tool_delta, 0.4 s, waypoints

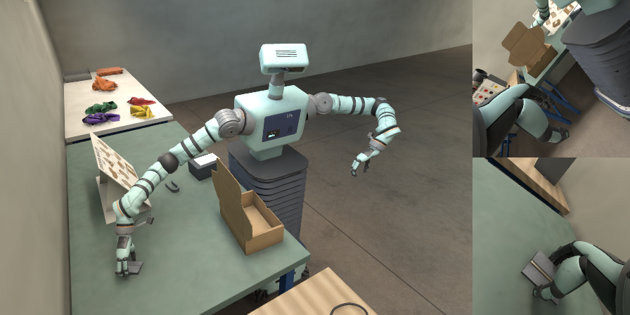R -397 783 637, 0 100 0, -8 0 -100, 49, tips 13 8 105, 18 69 106, 3 69 105. L 504 663 994, 0 100 0, 91 0 42, 49, tips 13 -9 104, 17 -70 105, 3 -70 105. Base. Camera 1576, -2 50 87, 100 4 0

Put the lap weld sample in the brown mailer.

R500500500500500500474t502533492i499478496m500489498 L500500500500500500501t500500500m500499500 B500500500
